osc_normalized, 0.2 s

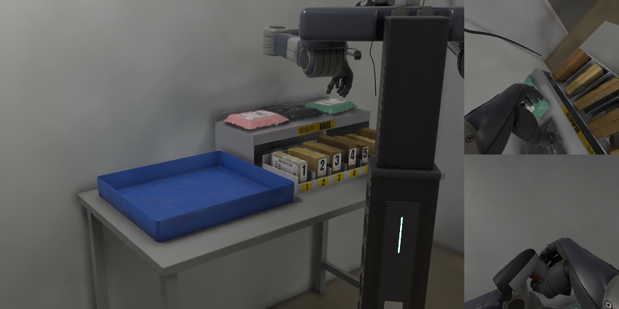R 577 49 1375, 13 95 -29, 82 6 57, 37, tips 15 17 124, 20 69 125, 3 70 125, -13 69 122, -28 67 109. L 635 146 1078, -1 35 -93, -73 64 25, 74, tips 15 -3 125, 21 -91 126, 4 -91 125, -13 -91 121, -27 -91 108. Base. Camera -1406 219 1461, 94 16 -30, 16 -99 -1

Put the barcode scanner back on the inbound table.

[-0.002, 0.001, 0.001, 0.000, 0.000, 0.000, 0.54, -0.009, 0.000, -0.006, 0.000, 0.000, 0.000, 0.000, 0.000, 0.000, 0.000, 0.000, 0.000, 0.000, 0.000, 0.000, 0.000, 0.000, 0.000, 0.000, 0.000, 0.000, -0.53, 0.000, 0.000, 0.000, 0.000, 0.000, 0.000, 0.000, 0.000, 0.000, 0.000, 0.000, 0.000, 0.000, 0.000, 0.000, -0.297, 0.073, 0.000]
